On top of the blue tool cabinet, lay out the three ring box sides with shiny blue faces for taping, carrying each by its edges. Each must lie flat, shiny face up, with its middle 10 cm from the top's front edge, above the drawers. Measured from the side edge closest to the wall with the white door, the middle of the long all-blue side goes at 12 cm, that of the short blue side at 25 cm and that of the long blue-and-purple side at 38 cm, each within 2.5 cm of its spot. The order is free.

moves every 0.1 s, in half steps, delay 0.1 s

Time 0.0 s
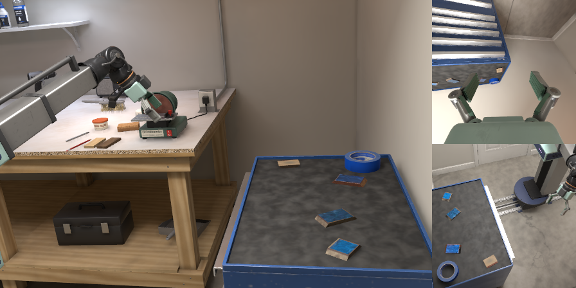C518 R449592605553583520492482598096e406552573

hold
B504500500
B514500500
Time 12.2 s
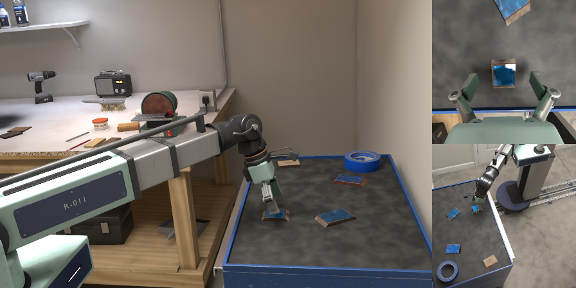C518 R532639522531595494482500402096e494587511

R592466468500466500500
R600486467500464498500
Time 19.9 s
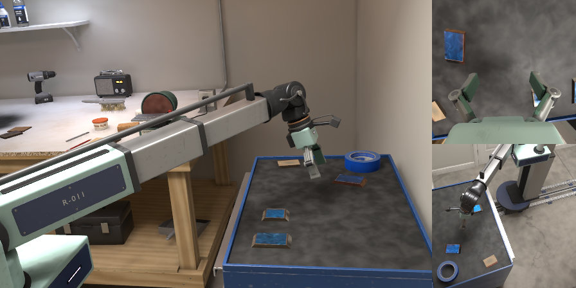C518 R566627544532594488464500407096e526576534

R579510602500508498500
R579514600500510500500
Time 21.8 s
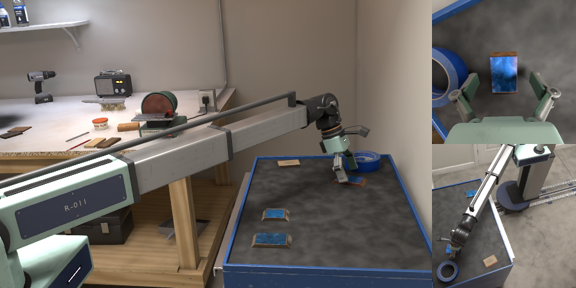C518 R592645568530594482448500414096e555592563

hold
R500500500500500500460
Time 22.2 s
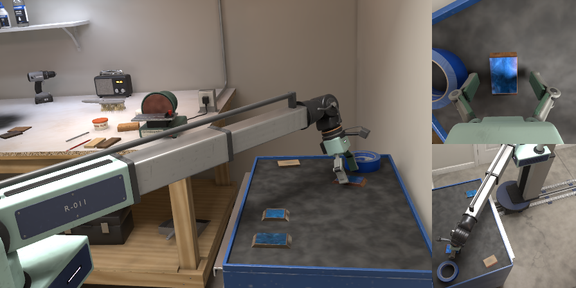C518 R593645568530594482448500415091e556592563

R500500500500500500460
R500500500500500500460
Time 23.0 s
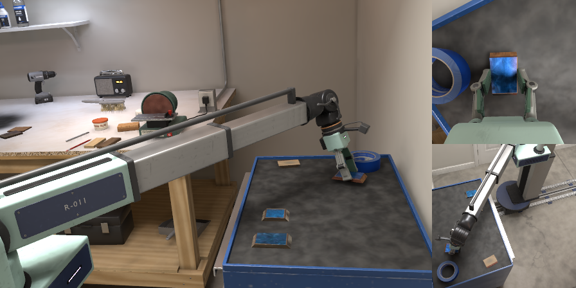C518 R592640568530593482448500415052e555589563

R477446494
hold
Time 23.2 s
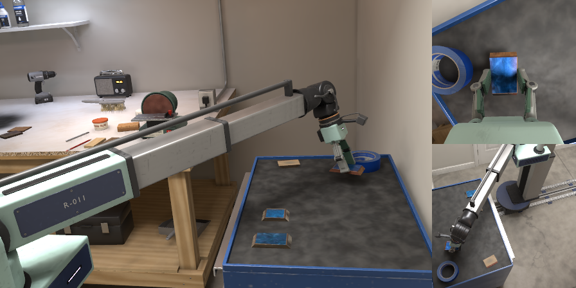C518 R590633567530594482448500415052e554583563

R498494500
hold
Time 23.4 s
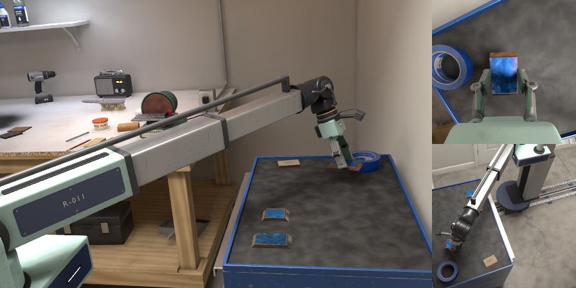C518 R589631567530594482448500415052e552580562

hold
R469494493500494500500
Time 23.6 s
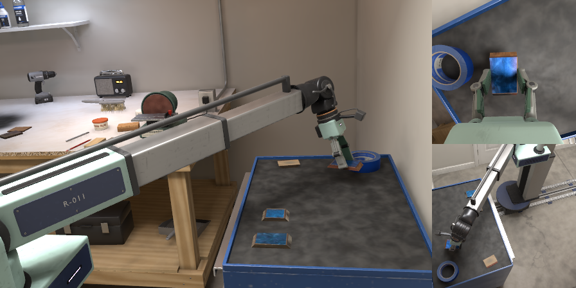C518 R589631567530594481448500415052e552580562

R434490483500486500500
R397488475500482500500
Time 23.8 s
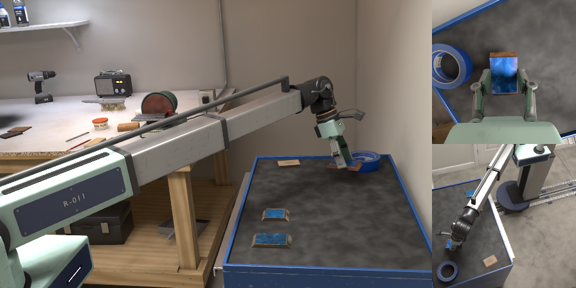C518 R587631567530594482449500414052e551580562

R379488471500480500500
R372492467500482500500
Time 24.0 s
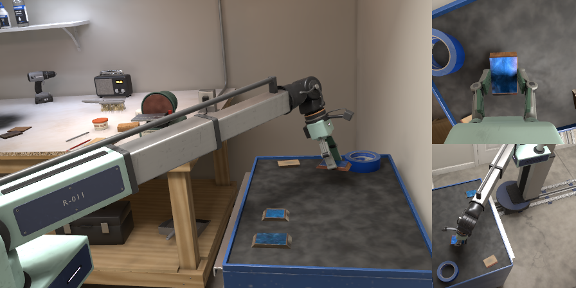C518 R577630565532593484455500411052e543579559

R368496467500482500500
R368504467500480500500
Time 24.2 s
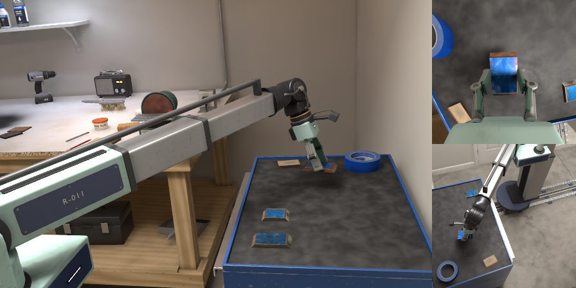C518 R566629562533593486460500408052e532578555

R371514469500480500500
R381532471500480502500
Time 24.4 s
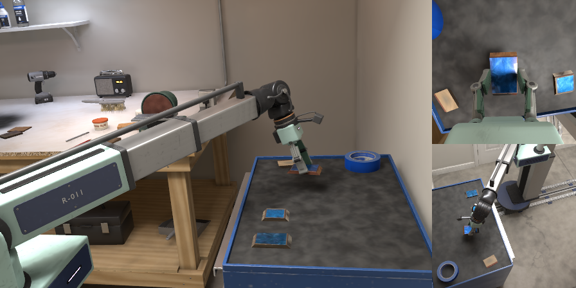C518 R554630559534593488465500406052e520578550

R397546475500482502500
R428560482500482502500
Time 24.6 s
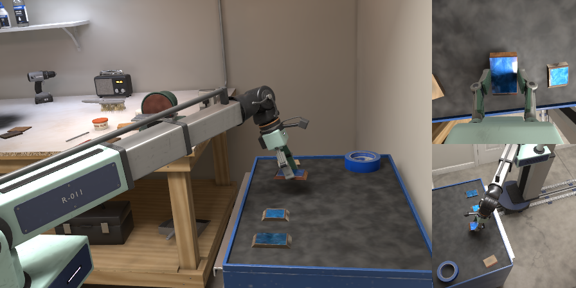C518 R544632556534593490471500404052e509580546

R459564491500482500500
R482556497
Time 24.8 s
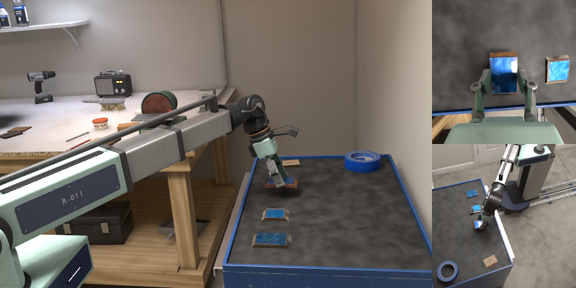C518 R538638555535593492476500403052e501585543

R494542499
R498526500500498500500
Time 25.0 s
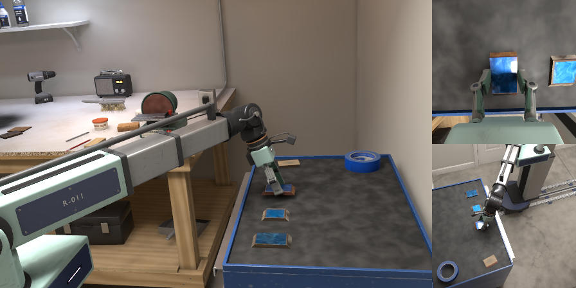C518 R537643555535593493480500402052e499589542

R500514500500498500540
R500506500500500500540
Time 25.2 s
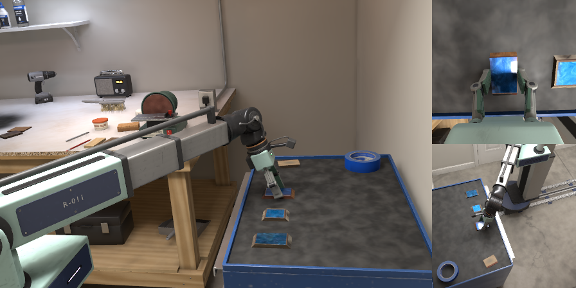C518 R537645555535593493480500402052e499592541

R500502500500500500540
R500502500500500500540
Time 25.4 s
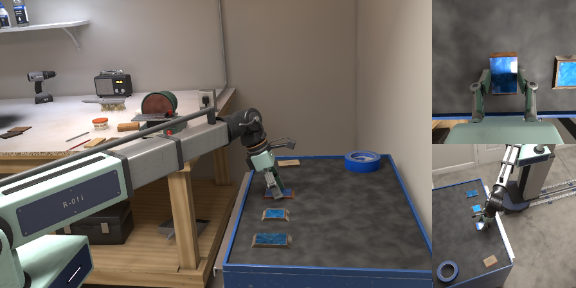C518 R536645555535593493481500402060e499592541

R500500500500500500527
hold
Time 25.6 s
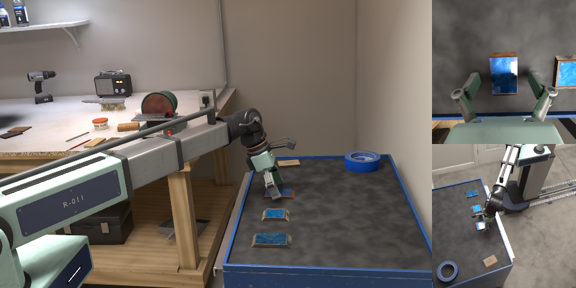C518 R537645555535593493481500402092e499593541

hold
hold
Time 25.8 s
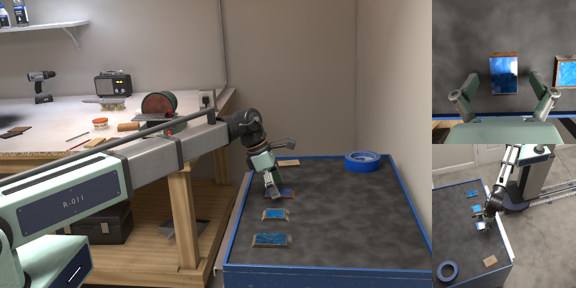C518 R536645555535593493480500402096e499593541

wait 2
R498472502
R494444501
R485412504
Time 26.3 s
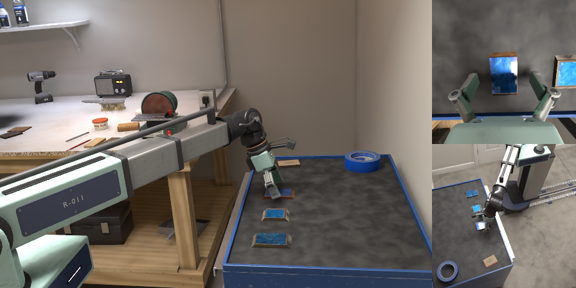C518 R536645555535593493480500402096e499592541

R475398504
R462390508
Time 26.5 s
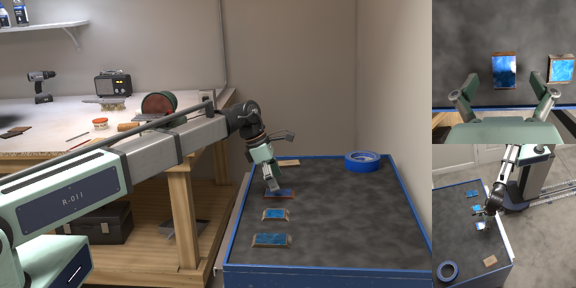C518 R535638555535593493481500402096e498586541

R454392509
R450404508
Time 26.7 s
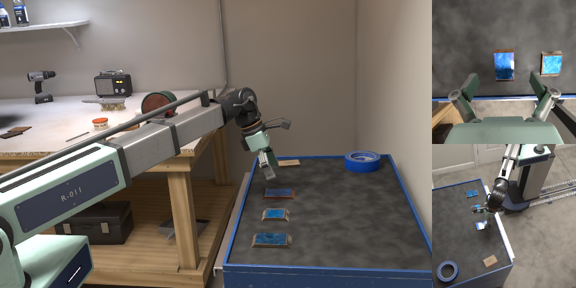C518 R533628556535593493481500402096e495578542

R454422509
R469450505
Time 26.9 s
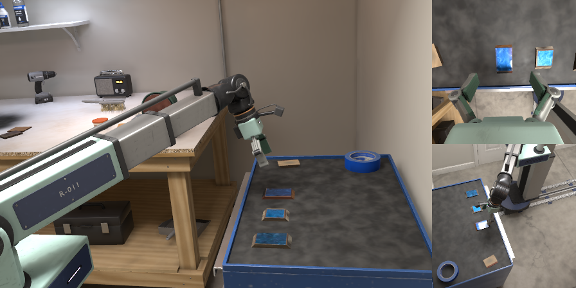C518 R528619556535593493481500402096e491570542

R485476504
hold
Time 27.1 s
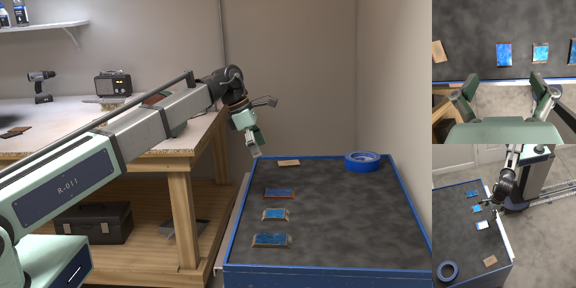C518 R525613557535593493481500402096e488565543

hold
hold
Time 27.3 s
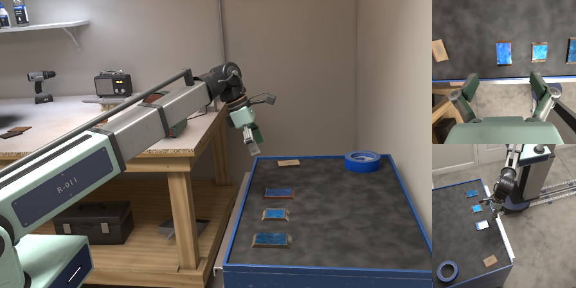C518 R524613557535593493480500402096e488564543

hold
hold
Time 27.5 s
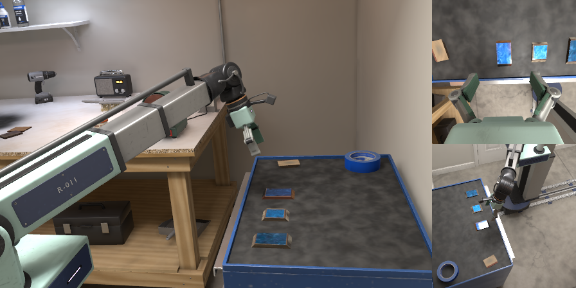C518 R524613557535593493480500402096e488564543

hold
hold
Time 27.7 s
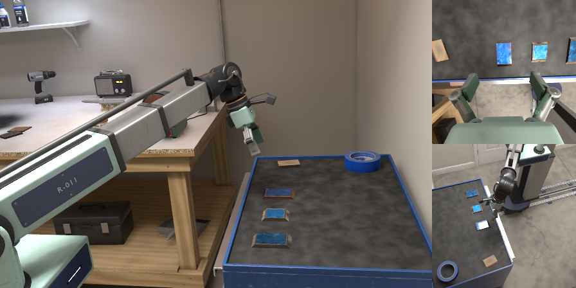C518 R524613557535593493480500402096e488564543

hold
hold
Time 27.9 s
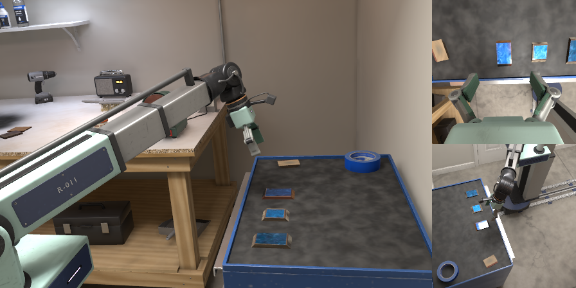C518 R524613557535593493480500402096e488564543

hold
hold
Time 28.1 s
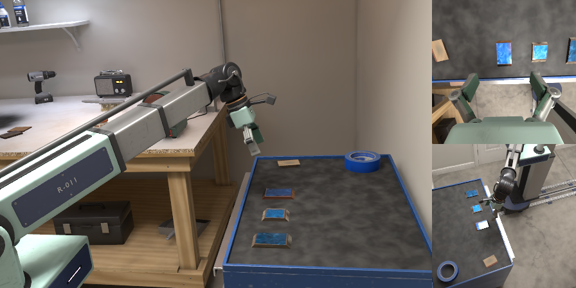C518 R524613557535593493480500402096e488564543

done
